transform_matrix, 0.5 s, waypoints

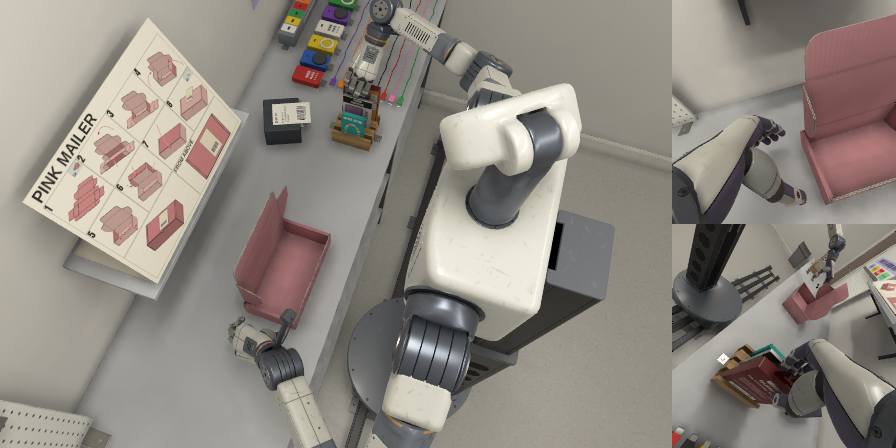R 399 -542 940, 21 -2 -98, -5 100 -3, 26, tips 15 26 124, 21 67 125, 4 67 125, -12 67 122, -27 69 109. L 416 189 887, 1 -44 -90, -100 -5 1, 87, tips 15 4 124, 21 -98 125, 4 -98 125, -13 -98 121, -28 -98 106. Base. Camera 164 411 2122, 13 -40 -91, -94 -33 1
right matrix: -0.977 -0.050 0.208 0.399 -0.055 0.998 -0.020 -0.542 -0.206 -0.031 -0.978 0.940; gripper: 0.026; thumb: 0.015 0.026 0.124; index: 0.021 0.067 0.125; middle: 0.004 0.067 0.125; ring: -0.012 0.067 0.122; little: -0.027 0.069 0.109
left matrix: 0.054 -0.999 0.010 0.416 -0.898 -0.052 -0.437 0.189 0.437 0.015 -0.899 0.887; gripper: 0.087; thumb: 0.015 0.004 0.124; index: 0.021 -0.098 0.125; middle: 0.004 -0.098 0.125; ring: -0.013 -0.098 0.121; little: -0.028 -0.098 0.106
base: 0.000 0.000 0.000

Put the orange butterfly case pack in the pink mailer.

right matrix: -0.977 -0.050 0.207 0.399 -0.055 0.998 -0.019 -0.542 -0.206 -0.030 -0.978 0.940; gripper: 0.014; thumb: 0.015 0.031 0.124; index: 0.021 0.061 0.125; middle: 0.004 0.060 0.125; ring: -0.012 0.061 0.122; little: -0.027 0.063 0.109
left matrix: 0.054 -0.999 0.009 0.416 -0.898 -0.052 -0.437 0.189 0.437 0.015 -0.899 0.887; little: -0.028 -0.099 0.106
